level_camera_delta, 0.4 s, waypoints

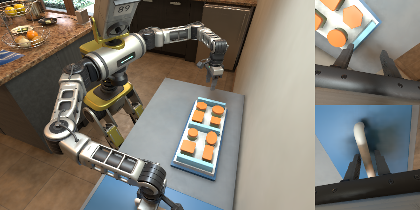R -17 675 232, 0 100 0, -39 0 -92, 32. L 275 601 813, 0 100 0, -15 0 99, 60. Base. Camera 767, 0 68 74, 100 0 0

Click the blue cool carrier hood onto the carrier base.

R500504500500499500468 L500500500500501500500 B500500500
